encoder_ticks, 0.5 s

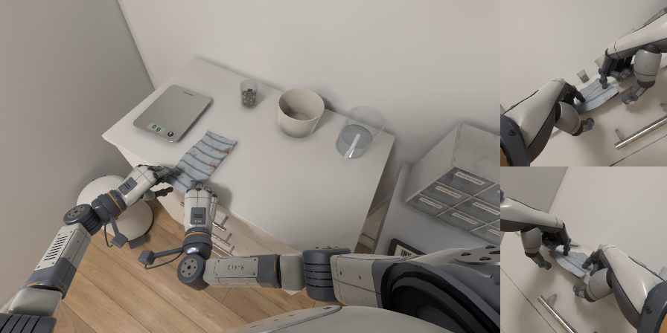R joints 16 -1 -80 68 -66 -80 117, 419 62 -8, 69 1 -72, 70 -26 67, 23, tips 15 22 124, 15 76 125, 6 44 74, -9 40 66, -21 39 60. L joints 17 28 -25 55 131 -54 -108, 473 120 -7, 32 -61 -73, -46 58 -68, 23, tips 15 -22 124, 15 -75 125, 6 -43 74, -10 -40 66, -22 -39 60. Torso joints 654. Camera 106 -17 591, 52 -13 -85, -24 -97 0
2229,2035,1143,2823,1295,1135,3374,23,15,22,124,15,76,125,6,44,74,-9,40,66,-21,39,60,2239,2368,1762,2679,3542,1434,822,23,15,-22,124,15,-75,125,6,-43,74,-10,-40,66,-22,-39,60,654

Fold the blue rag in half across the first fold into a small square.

2234,2039,1150,2833,1304,1139,3363,12,15,29,124,15,67,126,6,44,75,-10,40,66,-21,39,59,2243,2368,1755,2693,3534,1448,838,13,15,-28,124,15,-67,125,6,-43,74,-10,-40,65,-21,-39,60,653
